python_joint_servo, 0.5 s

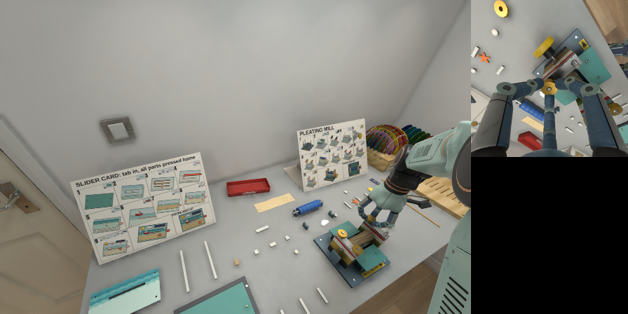R joints 38 21 98 8 53 -166, 380 -304 129, 0 0 -100, -55 84 0, 21, tips 0 -19 145, 15 10 145, -16 9 145. Torso joints 227. Base. Camera 61 202 668, 79 -8 -60, -10 -100 0
arm.servo_j([0.667, 0.372, 1.711, 0.136, 0.925, -2.892])
arm.gripper.move(0.021)
arm.move_thumb(0.000, -0.019, 0.145)
arm.move_index(0.015, 0.010, 0.145)
arm.move_middle(-0.016, 0.009, 0.145)
torso.move(0.227)
base.move(0.000, 0.000, 0.000)

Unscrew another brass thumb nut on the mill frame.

arm.servo_j([0.668, 0.371, 1.708, 0.135, 0.930, -2.808])
arm.gripper.move(0.028)
arm.move_thumb(0.000, -0.023, 0.145)
arm.move_index(0.019, 0.012, 0.145)
arm.move_middle(-0.019, 0.011, 0.145)
